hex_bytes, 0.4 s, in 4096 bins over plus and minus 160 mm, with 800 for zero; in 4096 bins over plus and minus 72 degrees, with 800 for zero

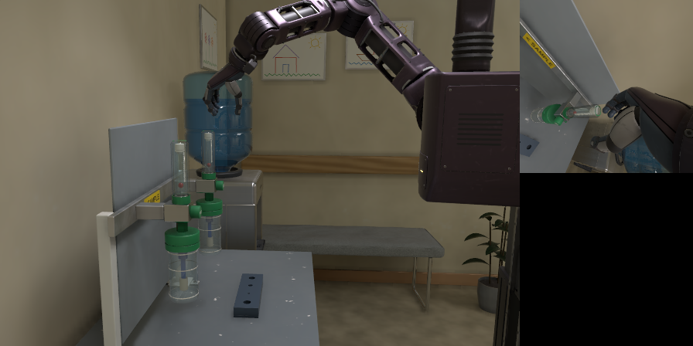R -80 27 1042, 10 91 41, -97 0 24, 42, tips 12 12 104, 18 66 105, 4 67 105, -11 67 103, -23 69 92. Base. Camera 519, 0 16 99, 100 0 0

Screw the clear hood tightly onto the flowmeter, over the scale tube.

done
